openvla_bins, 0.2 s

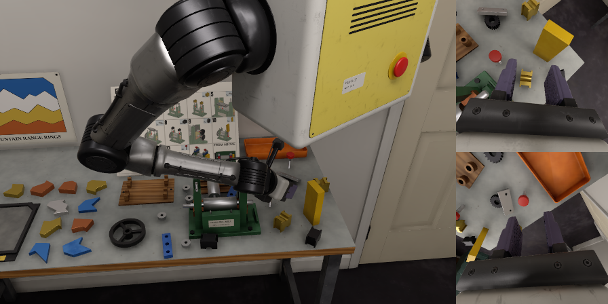R 202 -118 1287, 1 82 57, 43 -52 74, 35. L 148 93 1045, 55 20 81, 71 40 -58, 44. Base. Camera 830, -1 -82 -57

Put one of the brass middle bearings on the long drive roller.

128 128 128 128 128 128 94 128 154 146 129 128 129 118 128 128 128
